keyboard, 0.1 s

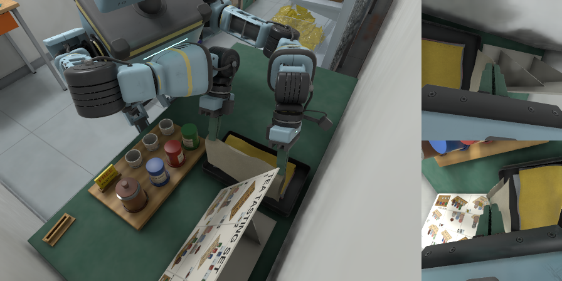R -15 556 457, -13 88 -46, 50 46 73, 2. L 158 554 338, -5 85 -52, -51 -47 -72, 2. Base. Camera 729, -3 78 62, 100 4 0

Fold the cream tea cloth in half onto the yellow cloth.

R> a1 f3 s3 k1 x2 L> a1 f4 s3 k1 x2
